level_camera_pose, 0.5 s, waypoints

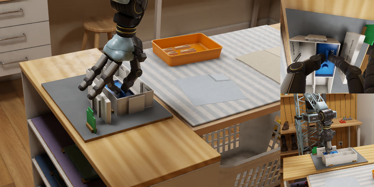R -46 670 1254, -9 100 -3, -84 -9 -53, 4, tips 0 -16 175, 30 117 164, 0 11 178, -30 117 164. Camera 755, 1 48 88, 100 -2 0
R489667563491600497416491447004t500500500i500500500m500500500r500500500

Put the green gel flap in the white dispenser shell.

R484659556489599501415491448021t500493501i500507495m500510500r500508494
